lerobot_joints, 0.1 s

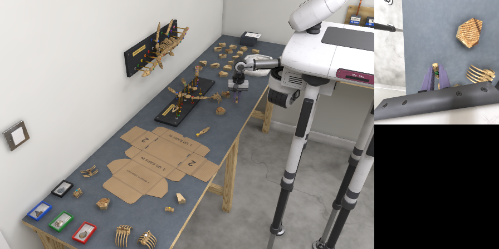R joints 105 90 -93 131 -92 88 -86, 520 -227 51, 0 0 -100, 92 39 0, 12. Torso joints 669. Base. Camera 39 1315 1062, 37 -71 -60, -89 -46 -1
{"j1.pos": 104.8, "j2.pos": 89.8, "j3.pos": -92.6, "j4.pos": 131.3, "j5.pos": -91.7, "j6.pos": 88.2, "j7.pos": -86.1, "grip.pos": 11, "t1.pos": 669.4, "forward.pos": 0.0, "left.pos": 0.0, "turn_left.pos": 0.0}

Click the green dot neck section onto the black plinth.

{"j1.pos": 102.0, "j2.pos": 90.8, "j3.pos": -90.4, "j4.pos": 131.0, "j5.pos": -89.6, "j6.pos": 89.1, "j7.pos": -83.5, "grip.pos": 0, "t1.pos": 669.4, "forward.pos": 0.0, "left.pos": -0.1, "turn_left.pos": 0.0}
